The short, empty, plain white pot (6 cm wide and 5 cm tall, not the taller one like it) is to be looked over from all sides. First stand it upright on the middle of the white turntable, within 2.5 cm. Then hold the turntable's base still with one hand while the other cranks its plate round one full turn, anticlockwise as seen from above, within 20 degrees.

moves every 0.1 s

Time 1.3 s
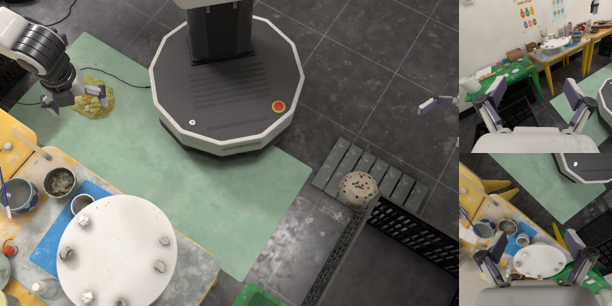C570 R417707359500600500598500519096e352629397 L612705344414507449453530583096e645633409

R499500501500500500492 L499499501500500500485
R499501497499505499500 L494503489502499499500
R500503492499512498484 L486510470505499497474
R500505487499517497500 L478515457507499496500
R500505485498519497491 L473518456506498496484
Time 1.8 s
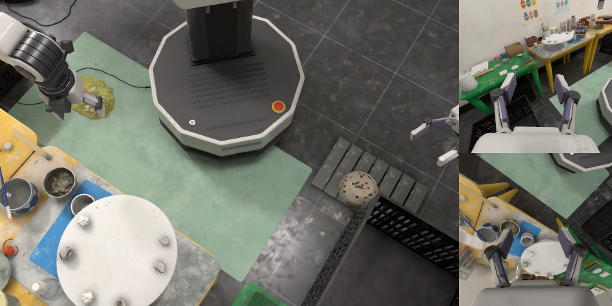C570 R417709356502600499600498505079e354625396 L607709334415512449453527584067e638633397

R500505485497519496500 L469519459506498497500
R500505486498519496490 L467519463505498498485
R500505486498519496500 L464519466505498498500
R500504485498519496490 L462520468504498498486
R499504484497519496500 L459521471504499498500
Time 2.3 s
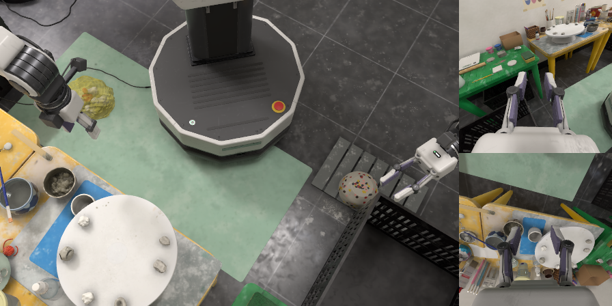C570 R417712347508600494594491467053e356623393 L587720313417521449453521586030e619638376

R499505484497518496490 L458521474503499499500
R499505484498518496500 L456521477503499500500
R499504484498519496490 L455521480503499500500
R499504483498519495500 L454520483503499500500
R499505483498519495490 L452520485503499501500
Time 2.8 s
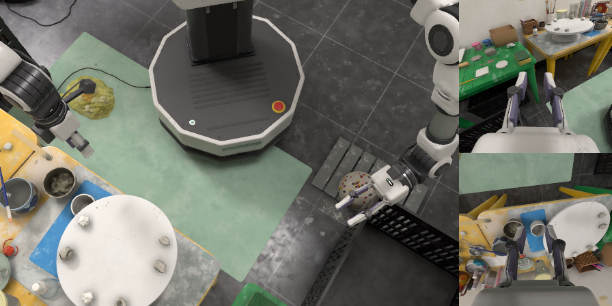C570 R416715338512598487577483438032e359619388 L563731302417524450452516586030e599646363

R499505483498519495500 L450520488503500502500
R499504483497518495489 L450520491503500502500
R500504483497518494500 L450518493502500502500
R500504482498518494491 L449517495502499502500
R500504482498518494500 L449517498502499502500
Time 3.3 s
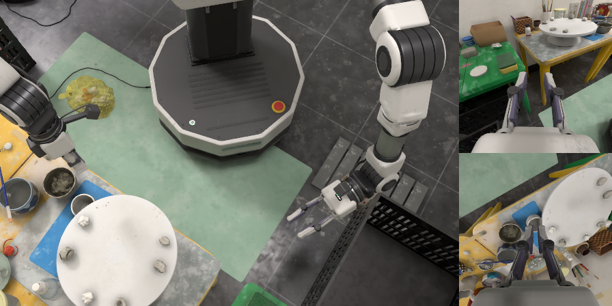C570 R416718328515597480550475417006e363616383 L537741298416524451452510587030e579655357

R500504482498518494492 L449517501503500503500
R500504482498518493500 L448515503503500503500
R500504481498518492500 L447514505503500503500
R500503481498518492500 L448513507503500504500
R501503482498518492500 L448513509503500504500
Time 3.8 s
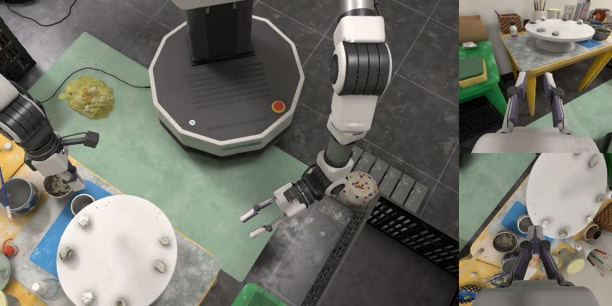C570 R415721318520594471517468407000e368614377 L510749301415522453452502588030e560664356

R502503482499517492500 L462509507502500503500
R503504482499517491500 L482503504
R504504481499516490500
R504504481499516490500 L501499501
R504503482500516489500
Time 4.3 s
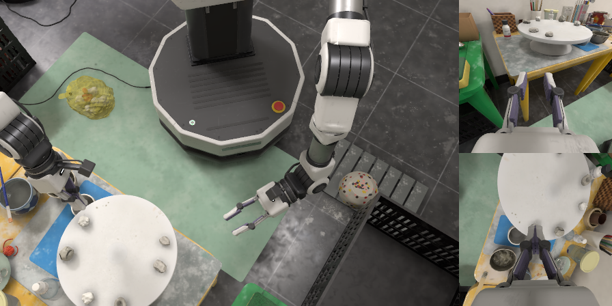C570 R417723308525590464483467407000e374613369 L502751302414521453452500588030e553666356

R505503483500516489500
R506503482500515488500
R508504483501514488500
R509504484502514488500
R510504485502514487500
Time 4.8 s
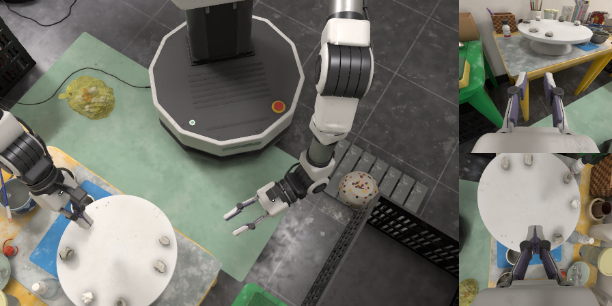C570 R420726298534584458452476415000e381614361 L502751302414521453452500588030e553666356

R511504486503514486500
R512504487504513486500
R513504488505512486500
R514504489505511485500
R511503492504508489500
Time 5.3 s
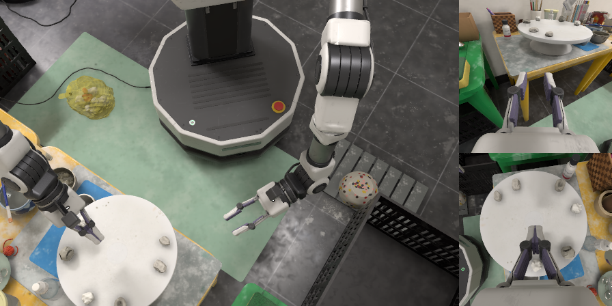C570 R426729291545578456431498427000e389618353 L502751302414521453452500588030e553666356

R506501497
R502498501500501499500
hold
R500499501
hold
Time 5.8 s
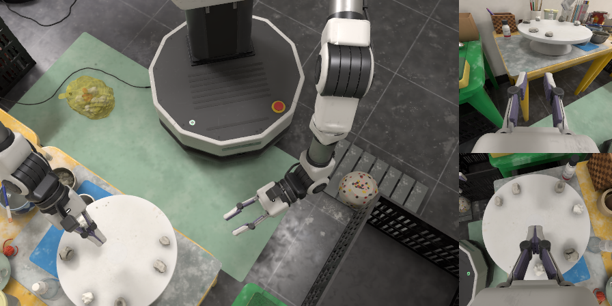C570 R427729290546577455430500429000e390619352 L502751302414521453452500588030e553666356

hold
L501498502
hold
hold
hold
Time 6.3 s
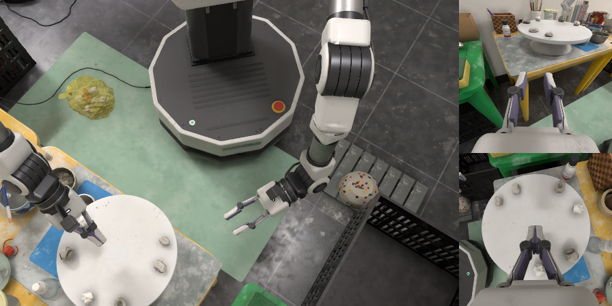C570 R427729290546577455430500429000e390619352 L503751302414521453452500588030e553666356

R510512493
R519525486
R519529486 L501500500
R512523491499500500500
R505517497
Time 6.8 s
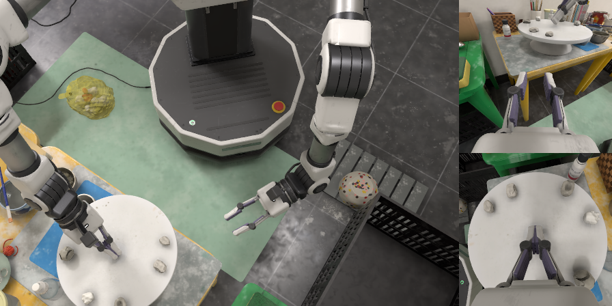C570 R434740285546577455430500428000e403626343 L503751302414521453452500588030e553666356

R502513500
R504508501
R507507500
R515507498
R522507497
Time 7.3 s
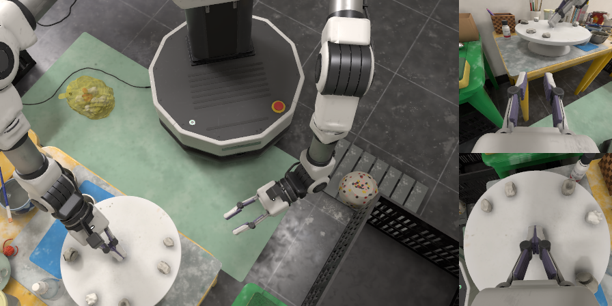C570 R437742284546576454430499429000e407628340 L503751302414521453452500588030e553666356

R525507497 L500500500
R525507498
R525507498
R526507498
R526507497
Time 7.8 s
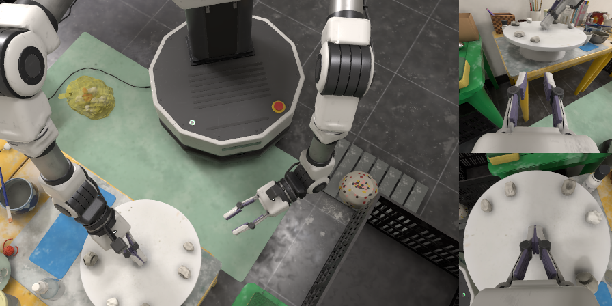C570 R449742281546576454430499429000e418628337 L502751302414521453452500588030e553666356

R525507497
R519507499
R513507500
hold
hold
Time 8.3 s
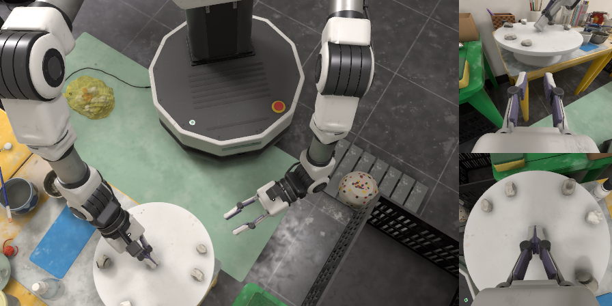C570 R455742280546576454430499429000e426628336 L502751302414521453452500588030e553666356

hold
R498492505501500500507
R492478509501500500510
R481465515500501500515
R470464523500502500525 L501497502
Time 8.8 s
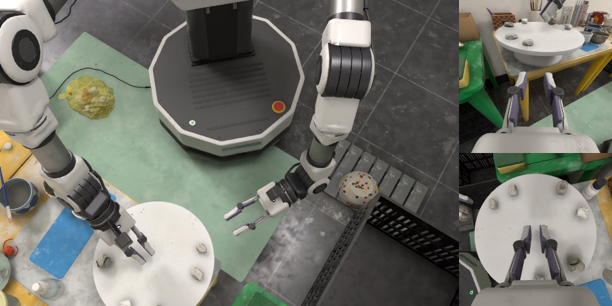C570 R451734283545577455429500429015e419620339 L503751302414521453452500588030e553666356

R462472528500502500500
R459481531500502500540
R458491532501502500540 L500500500
R457497533501503500534
R457505533500503501500
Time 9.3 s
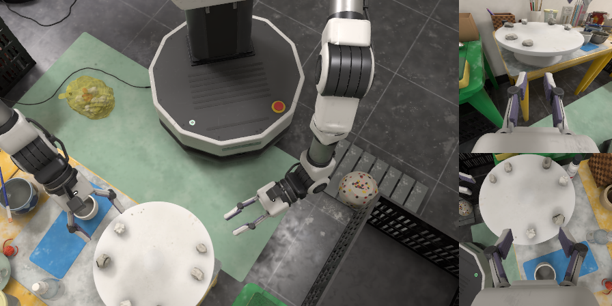C570 R430726298544576452426500432080e386615357 L503751302414521453452500588030e553666356

R459512532500503501500
R464519529501502500500
R467524527501502500500
R469527526e466537534
R472527523500502501500e471537534
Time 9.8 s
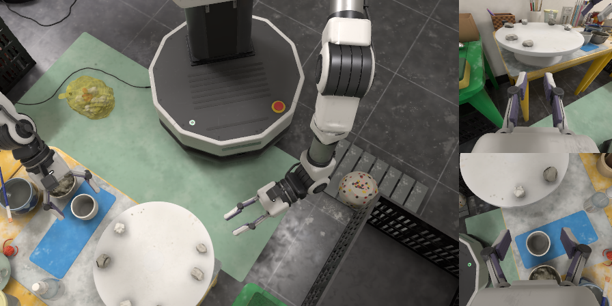C570 R411738313542576451423500436085e361631377 L503751302414521453452500588030e553666357

R482518516
R492505507
hold
hold
hold
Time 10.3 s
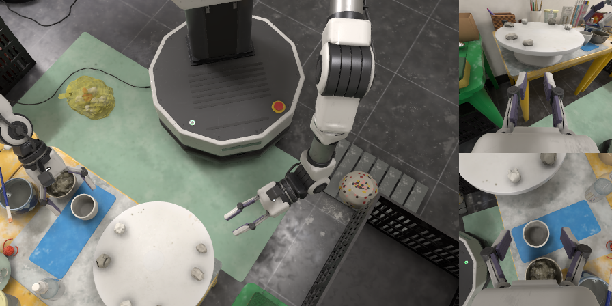C570 R407741316541576450423500436085e356638383 L503751302414521453452500588030e553666356

hold
hold
R500500502
R500502502e505498493
R500504502
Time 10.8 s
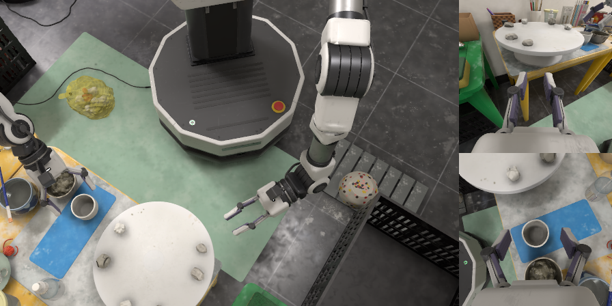C570 R407742316541576450423500436085e357638382 L502751302414521453452500588030e553666356

R501503502
R501504501
R501504501
R501504501
R501504501
